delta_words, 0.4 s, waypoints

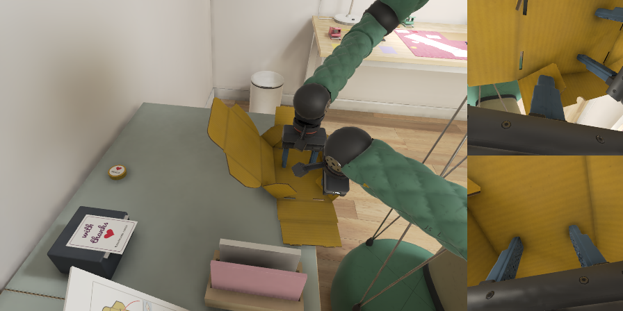R 197 564 618, 0 100 0, -99 0 12, 65. L 245 523 509, 11 88 46, 9 -47 88, 0. Base. Camera 1328, 1 65 76, 100 -2 0

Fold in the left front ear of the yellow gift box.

R down 6 tipaway 0 close 1 L left 1 up 4 near 7 open 1 B500500500
